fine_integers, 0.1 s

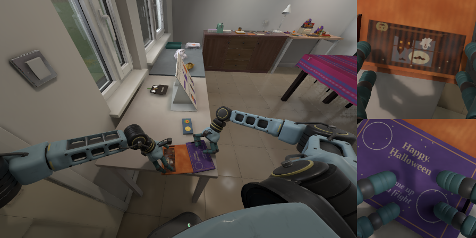R 361 -271 18, -17 59 -79, 96 28 0, 34, tips 19 -25 109, 19 25 109, -19 25 110, -19 -25 109. L 390 -88 35, -8 -39 -92, -98 21 0, 97, tips 19 58 132, 19 -55 133, -19 -56 133, -19 55 132. Base. Head -25 46. Camera 125 -35 574, 63 -29 -72, -42 -91 0
36119,-27058,1830,-15383,-20475,-5301,3377,1856,-2499,10921,1857,2498,10921,-1857,2526,10952,-1857,-2496,10945,39015,-8829,3543,17640,-21784,3700,9710,1857,5794,13164,1857,-5536,13264,-1857,-5604,13262,-1857,5534,13237,0,0,0,-4351,7979

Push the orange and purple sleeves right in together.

36055,-27009,1355,-15331,-20418,-5363,3339,1856,-2545,10916,1857,2505,10915,-1857,2984,11150,-1857,-3103,11344,39054,-8618,2438,17082,-22177,3540,10497,1857,6033,13075,1857,-6081,13124,-1857,-6069,13127,-1857,6057,13098,-5,-2,2,-4339,7981
